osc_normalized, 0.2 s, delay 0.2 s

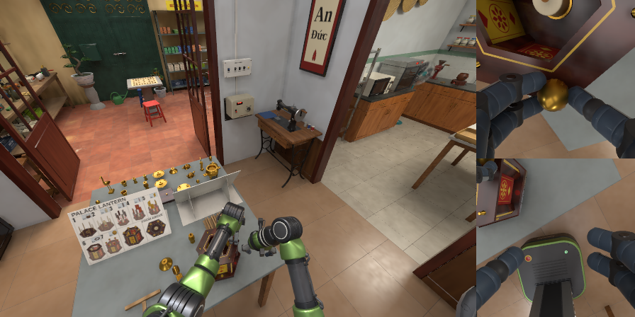R 463 -129 1096, 17 -2 -99, -9 -100 0, 53, tips 0 -36 145, 12 35 146, -12 34 146. L 589 -48 983, -20 6 -98, 93 -30 -21, 17, tips 0 18 145, 12 -16 146, -12 -16 146. Base. Head -6 38. Camera 121 -11 1841, 78 -9 -62, -11 -99 0

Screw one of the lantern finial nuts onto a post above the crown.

[0.000, 0.000, 0.000, 0.000, 0.000, 0.000, 0.15, 0.000, 0.000, 0.000, 0.000, 0.000, 0.000, 0.000, 0.000, 0.000, 0.002, 0.004, 0.014, 0.009, -0.001, 0.189, 0.73, 0.000, 0.044, 0.012, 0.000, -0.033, 0.007, 0.000, -0.038, 0.013, 0.000, 0.000, 0.000, 0.000, 0.000]
